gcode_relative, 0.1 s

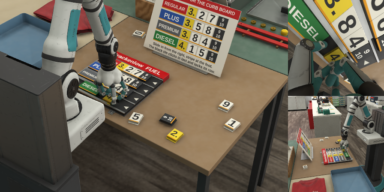R 392 40 31, 0 -2 -100, -6 -100 3, 62, tips 0 -50 146, -20 7 93, 19 27 146, -21 26 146, 13 4 121. Base. Camera -823 -895 1280, 65 42 -63, 54 -84 0

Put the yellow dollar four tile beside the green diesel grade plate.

G91 G1 X0.0 Y0.0 Z0.0 A0.0 B0.0 C0.0 S56.4
M100 (thumb) 0.0 3.0 1.4
